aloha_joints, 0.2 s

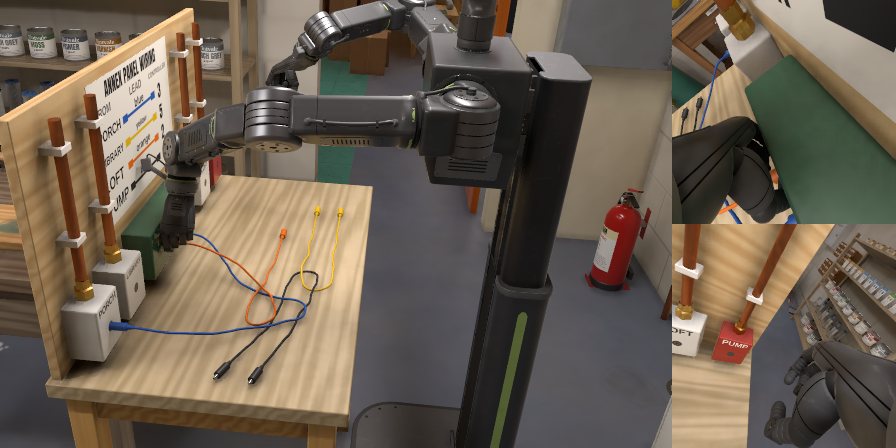R joints 133 78 -131 130 -120 74 -92, 461 -327 244, 6 10 -99, 86 -50 0, 12, tips 14 22 90, 14 57 92, 5 36 62, -8 33 56, -18 33 50. L joints 92 8 -126 58 -84 74 -33, 610 107 59, 11 -30 -95, 7 -95 31, 2, tips 12 -29 90, 15 -49 93, 5 -38 53, -8 -36 47, -19 -35 43. Torso joints 792. Base. Camera 197 1214 735, 6 -88 -47, -99 -10 4
[1.598, 0.136, -2.192, 1.008, -1.471, 1.290, -0.582, 0.02, 0.012, -0.029, 0.090, 0.015, -0.049, 0.093, 0.005, -0.038, 0.053, -0.008, -0.036, 0.047, -0.019, -0.035, 0.043, 2.316, 1.360, -2.289, 2.265, -2.089, 1.292, -1.610, 0.15, 0.014, 0.022, 0.090, 0.014, 0.057, 0.092, 0.005, 0.036, 0.062, -0.008, 0.033, 0.056, -0.018, 0.033, 0.050, 0.792, 0.000, 0.000, 0.000]

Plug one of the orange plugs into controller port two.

[1.595, 0.135, -2.190, 0.998, -1.471, 1.289, -0.592, 0.01, 0.015, -0.038, 0.085, 0.017, -0.038, 0.086, 0.005, -0.038, 0.053, -0.008, -0.036, 0.048, -0.018, -0.035, 0.044, 2.313, 1.354, -2.290, 2.258, -2.088, 1.287, -1.610, 0.15, 0.014, 0.022, 0.090, 0.014, 0.058, 0.092, 0.005, 0.036, 0.062, -0.008, 0.033, 0.056, -0.018, 0.033, 0.050, 0.793, 0.000, 0.000, -0.001]
